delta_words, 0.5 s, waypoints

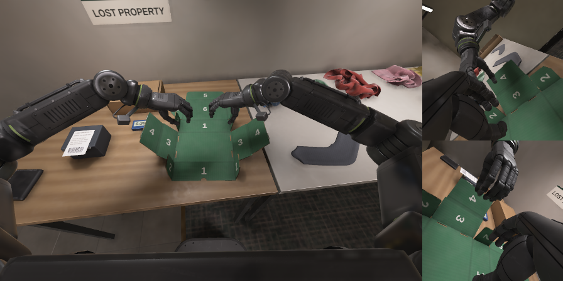R 34 387 382, -24 97 7, -92 -25 30, 52, tips 12 7 104, 18 72 105, 3 72 105, -11 72 102, -23 73 92. L -93 364 345, 30 95 8, -94 31 -13, 24, tips 13 -24 103, 17 -59 105, 3 -62 105, -10 -62 102, -24 -64 92. Base. Head -1 53. Camera 553, 0 80 60, 100 0 0

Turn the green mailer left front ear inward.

R left 50 down 80 near 4 tipnear 5 cw 9 tipright 13 open 13t500493500i500506500m500506500r500507500l500506498 L left 33 down 79 near 67 tipaway 2 cw 7 tipleft 12 open 8t500506501i500498501m500500500r500500500l500500500 B500500500
